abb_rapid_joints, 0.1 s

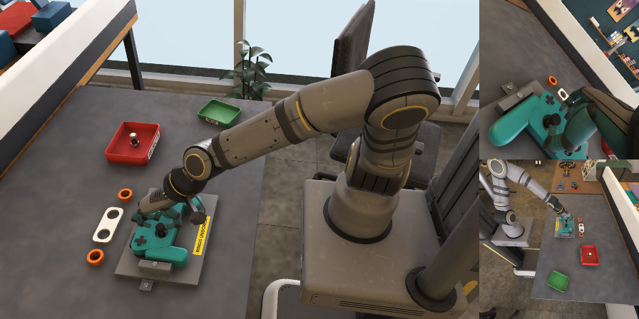R joints 102 -23 112 125 57 15 -37, 476 112 938, 0 0 -100, 100 9 0, 19, tips 13 17 91, 14 61 92, 6 37 62. Torso joints 546. Base. Camera 263 524 1560, 8 -71 -70, -99 -13 1
MoveAbsJ [101.7,-23.1,112.1,124.5,56.6,15.3,-37.1], vmax, fine, tool0;
g_MoveTo 19.2;
Set_thumb [13.4,17.1,90.9];
Set_index [13.7,61.0,91.7];
Set_middle [5.5,36.7,62.1];
Set_torso [546.1];
Set_base [0.0,0.0,0.0];

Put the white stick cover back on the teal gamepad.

MoveAbsJ [97.1,-25.2,104.9,121.4,52.6,20.7,-32.0], vmax, fine, tool0;
g_MoveTo 29.6;
Set_thumb [12.4,10.0,90.9];
Set_index [12.7,68.9,91.7];
Set_middle [5.5,36.7,62.2];
